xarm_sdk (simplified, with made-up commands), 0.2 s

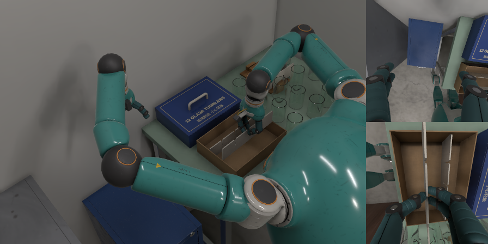R 347 -92 917, 11 1 -99, 99 -5 11, 0, tips 0 -8 144, 12 7 146, -12 6 146. L 540 254 1075, 0 0 -100, 0 -100 0, 126, tips 0 75 145, 12 -74 147, -12 -74 147. Base. Camera -235 689 1968, 53 -45 -72, -70 -70 -8
right.set_servo_cartesian([346.6, -92.3, 916.6, 173.7, -0.7, 87.2])
right.set_gripper_position(0)
right.move_thumb(0.0, -8.2, 144.2)
right.move_index(11.5, 6.8, 145.9)
right.move_middle(-11.5, 6.3, 145.9)
left.set_servo_cartesian([540.0, 254.3, 1075.3, 179.9, 0.0, 0.0])
left.set_gripper_position(850)
left.move_thumb(0.0, 75.1, 145.4)
left.move_index(11.5, -74.0, 146.6)
left.move_middle(-11.5, -74.0, 146.6)
base.move(0.0, 0.0, 0.0)

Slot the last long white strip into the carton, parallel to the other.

right.set_servo_cartesian([346.6, -92.3, 910.6, 173.7, -0.7, 87.2])
right.move_thumb(0.0, 4.2, 137.6)
right.move_index(11.5, -3.4, 140.8)
right.move_middle(-11.5, -3.7, 141.1)
left.set_servo_cartesian([540.0, 254.4, 1075.3, 179.9, 0.0, 0.0])
base.move(0.1, 0.1, 0.0)
